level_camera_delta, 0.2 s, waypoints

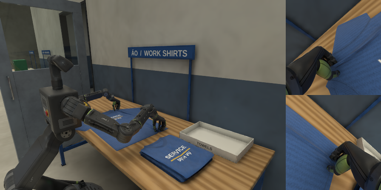R 102 603 1209, 0 100 1, 77 -1 64, 24, tips 15 17 124, 21 55 126, 4 57 125, -12 55 122, -28 57 109. L -282 603 1682, 1 100 0, -76 1 -65, 23, tips 15 -17 124, 21 -54 126, 4 -55 125, -12 -55 122, -28 -57 109. Base. Camera 619, -1 26 96, 100 3 0

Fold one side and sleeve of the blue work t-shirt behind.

R500503499500500500495t500499500i500494500m500495500r500494500l501495500 L499502500500500500495t500501500i500506499m500505500r500505500l501505500 B500500500
